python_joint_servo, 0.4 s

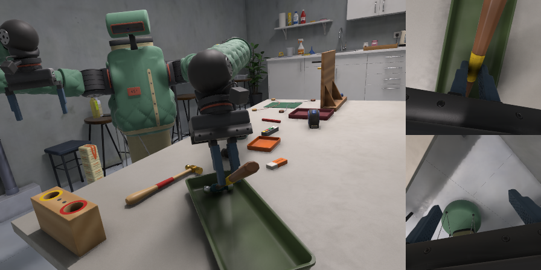R joints 110 59 -95 110 -76 98 -128, 706 -325 200, 0 0 -100, 0 -100 0, 110. L joints 99 12 -106 47 94 -63 -147, 1139 73 87, 42 -5 -91, -5 -100 4, 18. Torso joints 481. Camera 1556 -76 311, -92 24 -29, 28 95 -11
right.servo_j([1.922, 1.032, -1.649, 1.926, -1.331, 1.713, -2.238])
right.gripper.move(0.110)
left.servo_j([1.732, 0.218, -1.845, 0.814, 1.645, -1.107, -2.564])
left.gripper.move(0.018)
torso.move(0.481)

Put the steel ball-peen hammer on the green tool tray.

right.servo_j([1.924, 1.031, -1.648, 1.928, -1.331, 1.714, -2.235])
left.servo_j([1.640, 0.123, -1.796, 0.598, 1.682, -1.179, -2.700])
left.gripper.move(0.000)
